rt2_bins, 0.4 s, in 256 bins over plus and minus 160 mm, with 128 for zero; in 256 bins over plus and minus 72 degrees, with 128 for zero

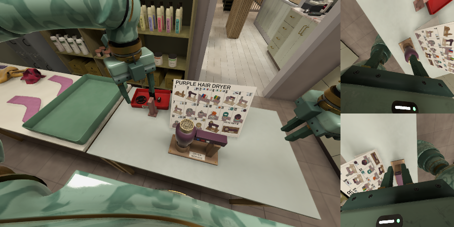R 357 -303 335, -1 1 -100, -100 2 1, 22. L 368 166 395, 1 -1 -100, 72 -69 1, 73. Base. Head 12 52. Camera 121 16 642, 60 13 -79, 21 -98 0

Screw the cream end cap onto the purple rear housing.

0 128 128 128 128 128 128 203 122 185 97 128 128 187 85 128 128 128 128 128
